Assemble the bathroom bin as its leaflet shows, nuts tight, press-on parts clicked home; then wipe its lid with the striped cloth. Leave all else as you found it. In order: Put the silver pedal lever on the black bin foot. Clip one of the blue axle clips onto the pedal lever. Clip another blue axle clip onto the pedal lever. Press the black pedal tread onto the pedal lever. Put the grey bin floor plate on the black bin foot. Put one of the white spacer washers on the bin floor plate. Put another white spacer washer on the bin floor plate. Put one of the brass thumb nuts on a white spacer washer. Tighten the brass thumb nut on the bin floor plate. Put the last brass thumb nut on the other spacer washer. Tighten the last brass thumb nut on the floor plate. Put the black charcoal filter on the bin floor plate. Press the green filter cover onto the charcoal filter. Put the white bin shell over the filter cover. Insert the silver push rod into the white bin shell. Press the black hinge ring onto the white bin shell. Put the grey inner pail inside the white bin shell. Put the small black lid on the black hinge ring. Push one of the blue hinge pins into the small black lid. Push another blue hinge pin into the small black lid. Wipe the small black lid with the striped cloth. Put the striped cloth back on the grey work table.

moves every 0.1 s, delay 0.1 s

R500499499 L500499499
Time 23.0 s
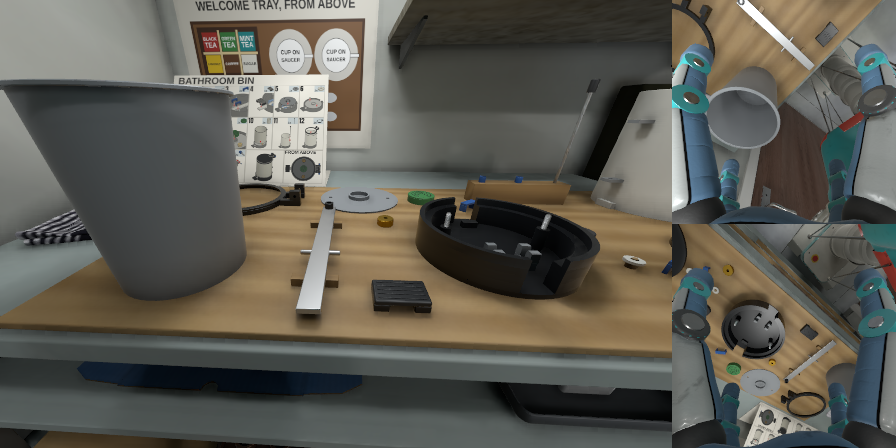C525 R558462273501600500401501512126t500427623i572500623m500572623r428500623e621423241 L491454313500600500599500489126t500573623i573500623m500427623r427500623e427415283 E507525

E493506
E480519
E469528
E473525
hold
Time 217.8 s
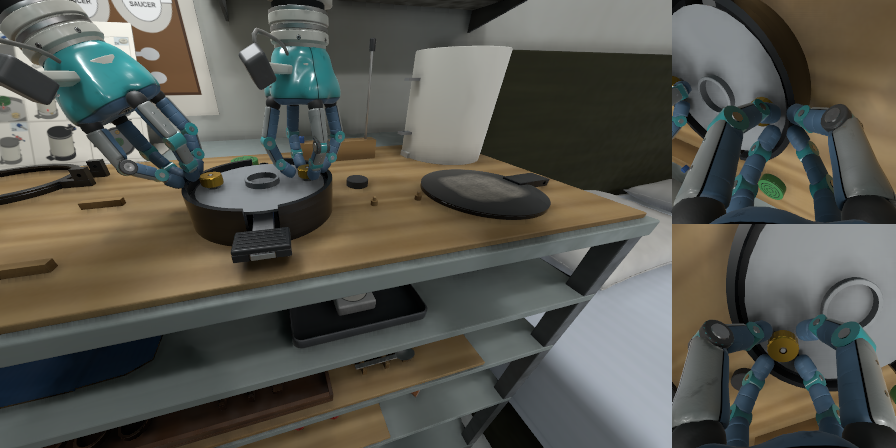C532 R490526328500600499435501576031t500478623i522500623m500522623r478500623e554459297 L453526318541591511456530415012t500513623i513500623m500487623r487500623e374458273 E500532

R501500500500446500500
R501500500500446501500e501503501 Lr495500503
R500499500500446501500
R500499500500446500500
R501500500500446500500
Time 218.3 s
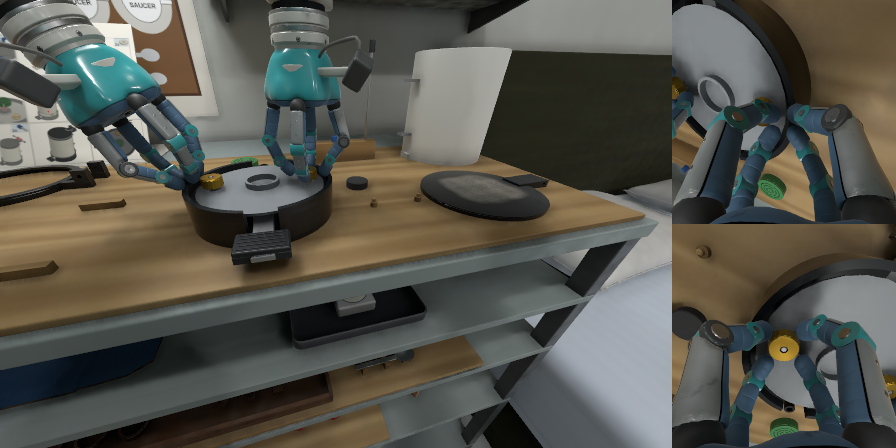C532 R490527328500600499401500485031t500478623i522500623m500522623r478500623e554462297 L453526318541591511456530415012t500513623i513500623m500487623r487500623e374458273 E500532

R501499501501446501500e501504502
R501499500501446501500
R500499500500446500500 Lt500504501
R500500500500446500500e499502500 Lr494500502
R501500500500446501500
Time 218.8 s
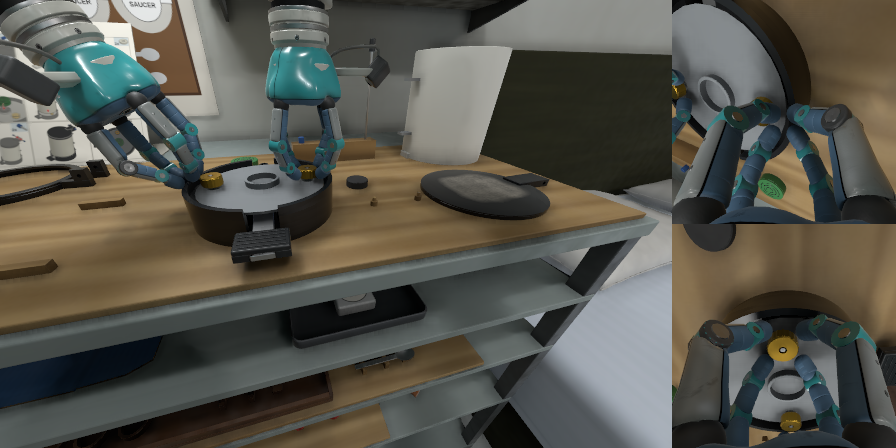C532 R490527328501600499460500408031t500478623i522500623m500522623r478500623e555464298 L453526318541591511456530415013t500513623i513500623m500487623r487500623e374458273 E500532

R501499501501446501500 Lr494500503
R501499501501446501500e500502501
R500499500500446500500 Lt500503502
R500499500500446500500
R500499500500458501500
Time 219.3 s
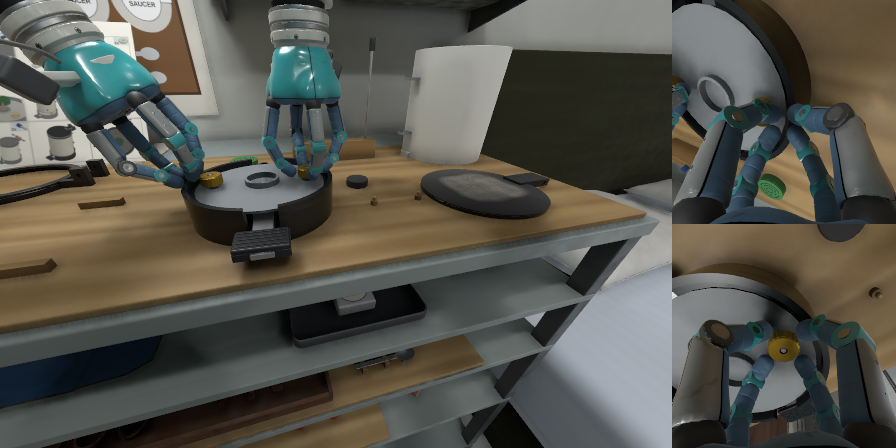C532 R490526328501600500557499418031t500478623i522500623m500522623r478500623e555465298 L453526318541591511456530415013t500513623i513500623m500487623r487500623e374458273 E500532

R501500500500480501500 Lt500503502
R501499500500495500500
hold
Rt500504500i496500500m500495500r504500500 Lt500503502
hold
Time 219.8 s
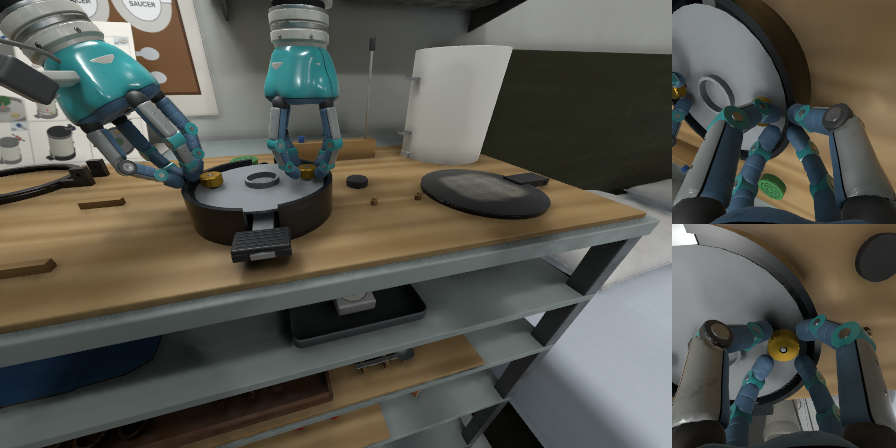C532 R490526328501600500578499437030t500478623i522500623m500522623r478500623e555466298 L453526318541591511456530415012t500513623i513500623m500487623r487500623e374458273 E500532

Ri496500500m500495500r505500500
Rt500504501i496500500m500495500r505500500
Ri496500500m500495500r505500500 Lt500503502
Rt500499500i495500500m500499500r500500499 Lr493500503
Rt500507496i490500495m500489494r511500494
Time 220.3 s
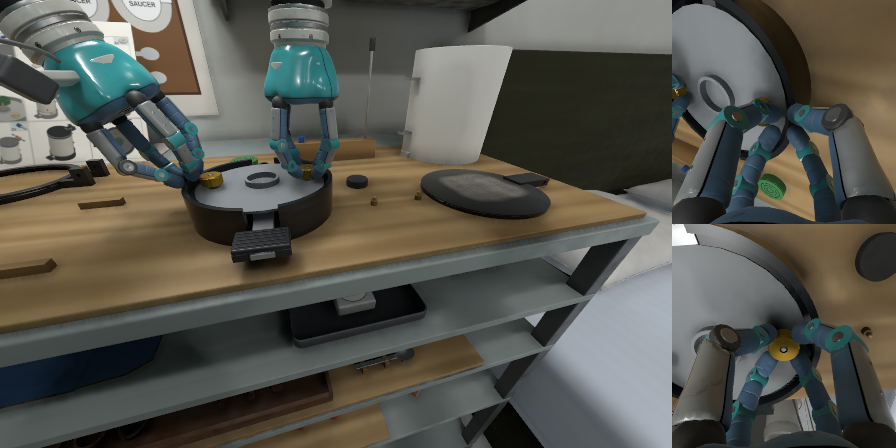C532 R490526328500600500577499437021t500483624i517500624m500517624r483500624e555466298 L453526318541591511456530415012t500513623i513500623m500487623r487500623e374458273 E500532

Rt500521487i472500481m500470480r529500481
R500500500t500526483i466500473m500465472r535500473
Ri468500475m500466474
Rr533500475
hold
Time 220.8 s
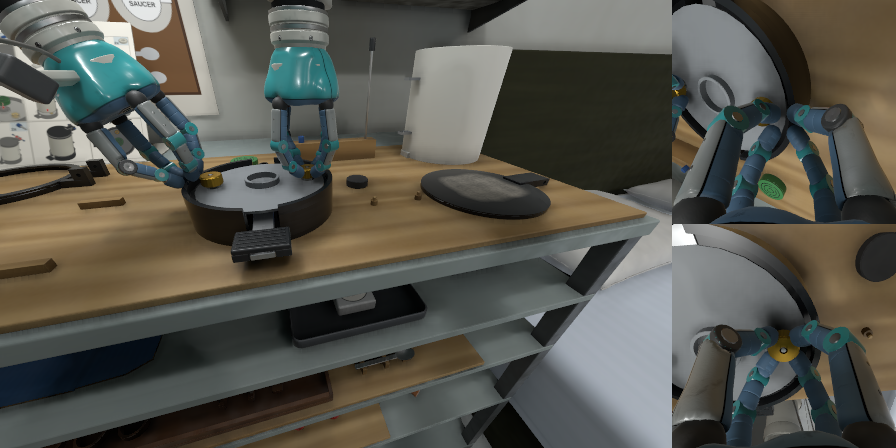C532 R490527328501600500577499437017t500485622i515500622m500515623r485500622e555466298 L453526318541591511456530415012t500513623i513500623m500487623r487500623e374458273 E500532

hold
hold
R500500500 Lr493500504
R500503500
R500504500500512500500e499500500
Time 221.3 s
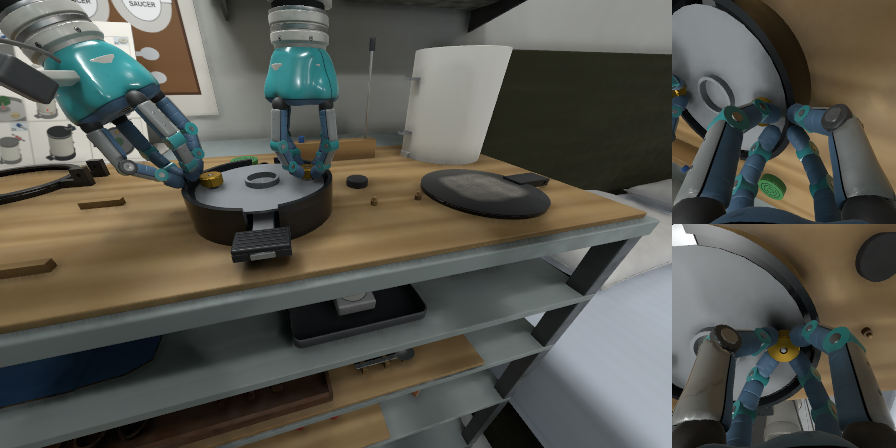C532 R490527328501600500577499437017t500485622i515500622m500515623r485500622e555466298 L453526318541591511456530415012t500513623i513500623m500487623r487500623e374458273 E500532

R500504500500533500500t500526481i465500470m500463468r536500470e500498500 Lr493500503e503499503
R500504500500547500500t500529478i462500465m500460463r539500465e500499500
R501504500499552500500t500531475i460500460m500458458r541500460e500499500
R500503500499553499500
R500503500499554499500i460500461
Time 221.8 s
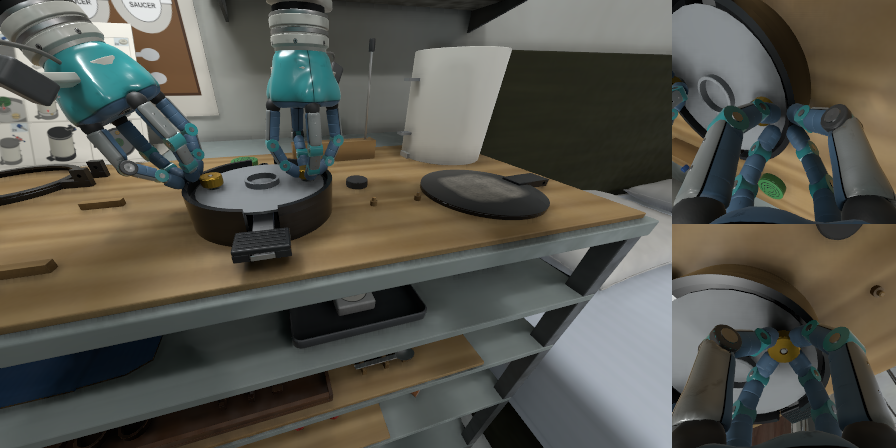C532 R490527328500600500518500402016t500485622i515500622m500514622r485500622e555465298 L453526318541591511456530415012t500513623i513500623m500487623r487500623e374457273 E500532

R501503500499554499500
R501503500499554500500e500497500
R500503500500553499500
R500503500500554499500
R501503500499554500500 Lr492500503
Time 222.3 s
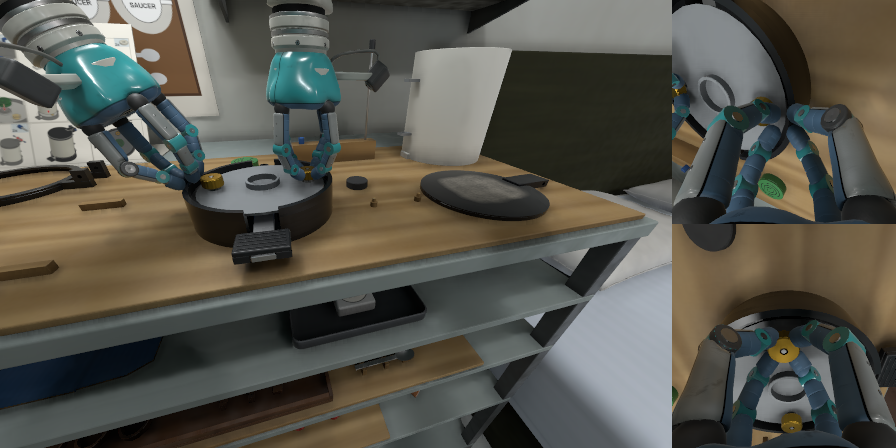C532 R490528328501600500428501431016t500485622i515500622m500514622r485500622e554463298 L453526318541591511456530415012t500513623i513500623m500487623r487500623e374457273 E500532

R501503500499554500500e499497500 Le502505503
R500503500499554499500
R500503500499553499500
R501503500499553500500e498497499 Le501503502
R500503500499554500500
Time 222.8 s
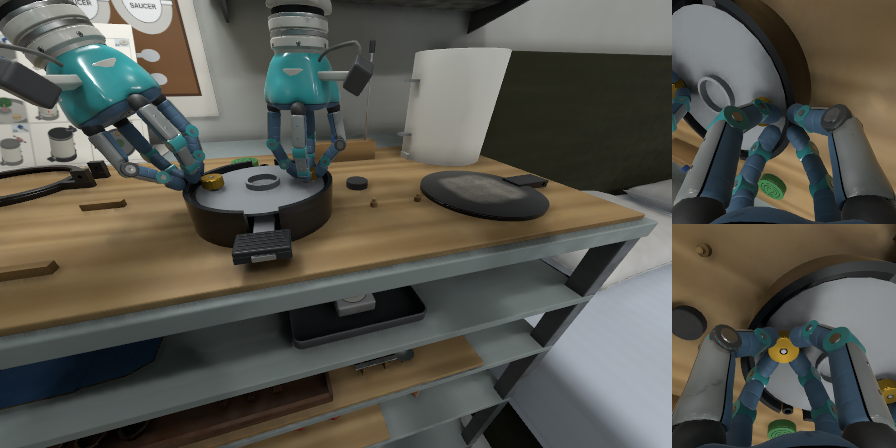C532 R490528328500600500403500523016t500485622i515500622m500514622r485500622e554461297 L453526318541591511456530415012t500513623i513500623m500487623r487500623e374457273 E500532

R500503500499554500500
R500503500499554500500
R500503500499553499500e497495498
R500503500499554499500
R500503500499554500500
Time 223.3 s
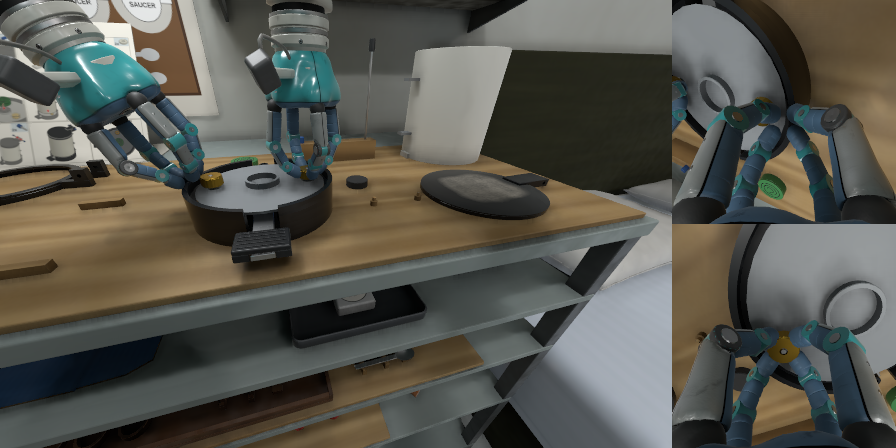C532 R490527328501600500466500594016t500485622i515500622m500514622r485500622e553457297 L453525318541591511456530415012t500513623i513500623m500487623r487500623e374457273 E500532

R500503500500554500500e497495499
R500503500500554500500 Lt500503501
R500503500499554500500
R500502500499555500500e498495498
R500502500499555500500 Lr492500503
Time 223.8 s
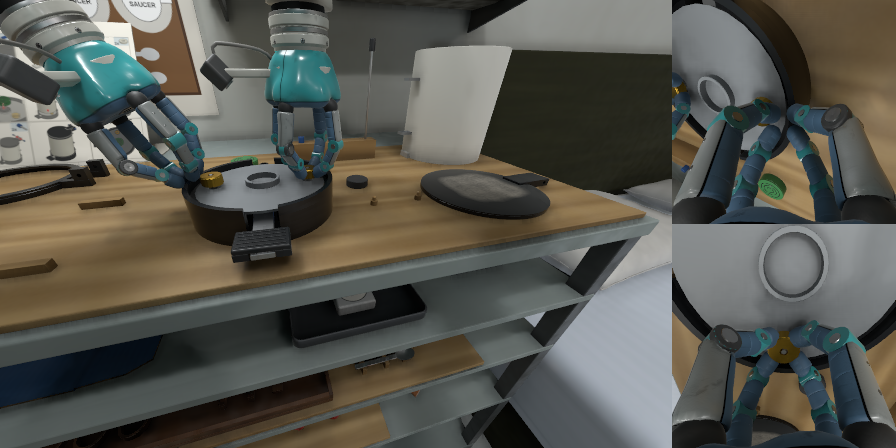C532 R490527328500600500559500581016t500485622i515500622m500515622r485500622e552454296 L453526318541591511456530415012t500513623i513500623m500487623r487500623e374457273 E500532

R500502500500544500500
R500502500500523500500
R500502500500509500500 Lt500503502
hold
hold
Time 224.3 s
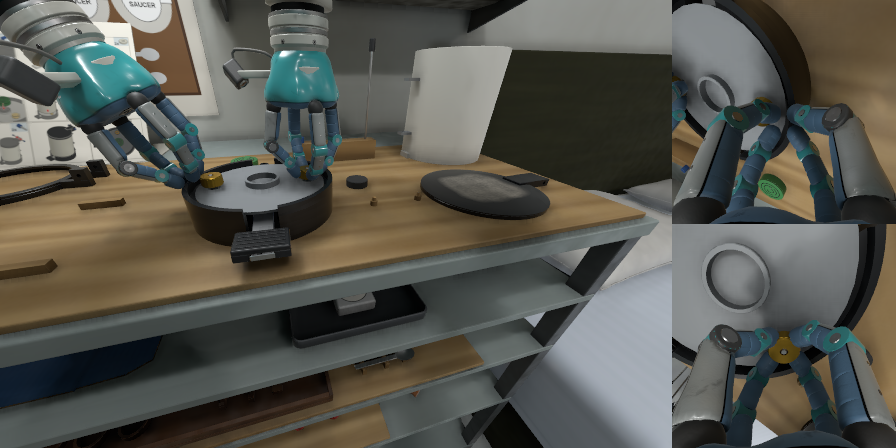C532 R491527328501600500588499547016t500485622i515500622m500515622r485500622e551453295 L453526318541591511456530415012t500513623i513500623m500487623r487500623e374457273 E500532

R500502500499501500500
R500502500499498500500
R500502500500494500500 Lr493500503
R500502500500490501500e499499500
R500502500500491501500
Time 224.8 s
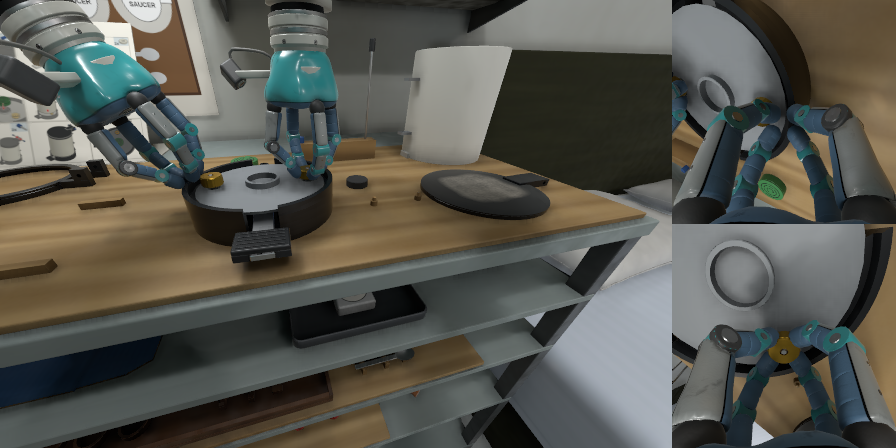C532 R491527328501600500583499556016t500485622i515500622m500515622r485500622e551453296 L453526318541591511456530415012t500513623i513500623m500487623r487500623e374457273 E500532

R500502500500494500500t500524483i466500473m499465471r535500473 L503505499
Rt500509495i486500493m500486493r514500493 L501501499
R500501500t500499500i501500500m500501500r499500500 L499496499t500508502i505500500m500496500r488500503
R500500500500500500500t500498500i502500500m500502500r498500500 L496487499499499500500t500518501i513500500m500487500r479500502
R500497500t500497500i503500500m500502500r498500500 L496478500499497500500t500516499i516500500m500485500r481500499
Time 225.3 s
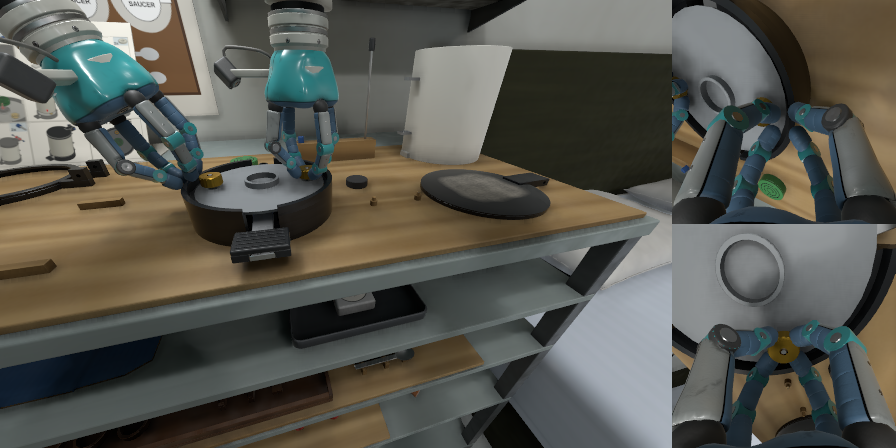C532 R490527328500600500578500563020t500483622i516500622m500517623r483500622e551453295 L453525318541591511456530415019t500518625i515500623m500485623r479500625e374456272 E500532

R502489499t500497500i503500500m500502500r498500500 L501477504497493501500t500509499i512500500m500488500r493500498
R506481498500501500500m500502500 L509481509495489502500t500502499r501500498
R517475497501503500500i502500500m500504500r498500500 L515485514494485502500
R528471495502504500500t500497500i504500500m500505500r496500500 L519487516493483502500
R536469493503504501500t500497501i504500501 L520488516492483503500t500499500
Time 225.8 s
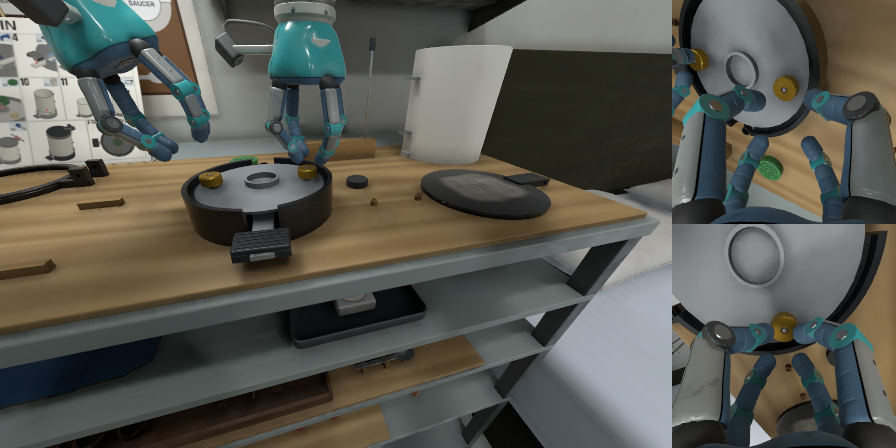C532 R496519327500600501580499561027t500480622i520500622m500520623r480500623e560445294 L456515323536593510473521406045t500530623i529500623m500471623r470500623e380451277 E500532

R541471492503504501500t500497501 L520488515493483503500
R544471492504505500500r498500501e544473488 L520489515493483502500
R544471492504505500500e542474484 L521490514493483502500
R543471491503505500500e542478482 L522494511494483503500
R543472491502505500500e541483480 L523498507494483503500
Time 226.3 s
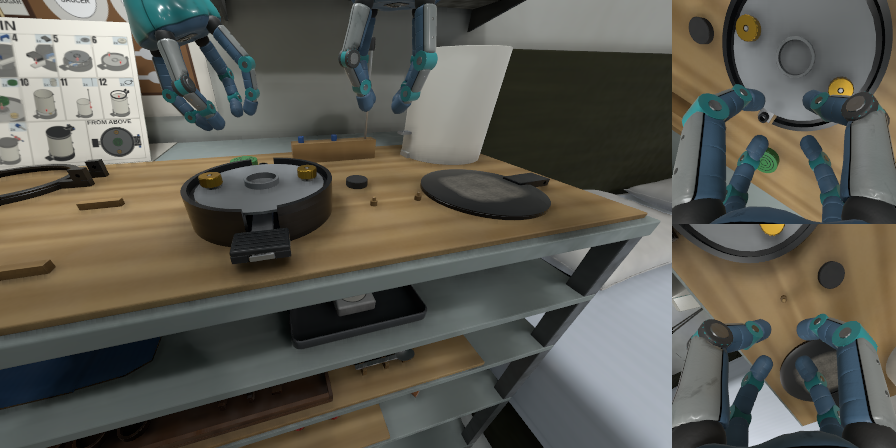C532 R518503323499600508584496553033t500477623i523500623m500523623r476500623e584431288 L467510332529595508504507400044t500529623i529500623m500471623r470500623e395448286 E500532

R543470492503506500500e540484477 L524500505495482503500
R543471492503506500500e540487475 L524502504495482503500
R543471492503505500500e538489474 L525502503495482503500
R544471492503505501500e537492472 L525503503495482503500
R544471492504505500500e535494470 L525502503496482503500
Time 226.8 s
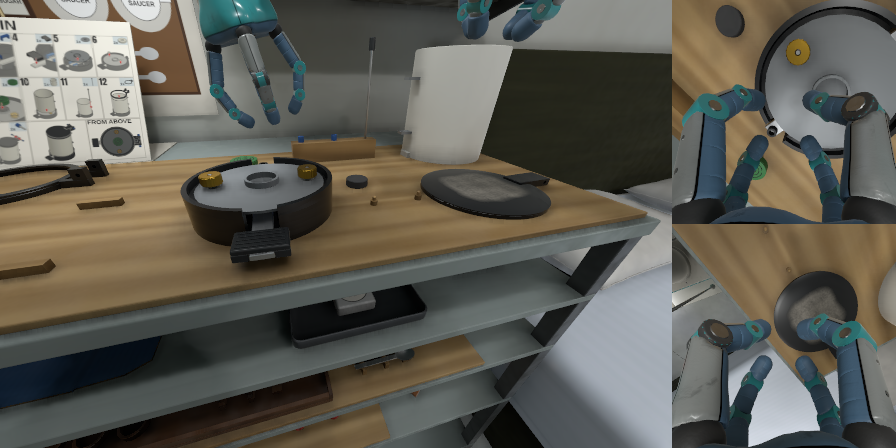C532 R542488319499599514590495544033t500477623i523500623m500523623r476500623e606425273 L480511335521598506537498407044t500529623i529500623m500471623r470500623e412446292 E500532

R542472492504505500500e532497470 L525503503496482503500
R540473492503505500500e529499471 L525502503496482503500
R537475492502504500500e525500473 L525502503496482503500
R528481494502503500500 L525503503497482504500
R517487496501502500500 L525503504497482504500
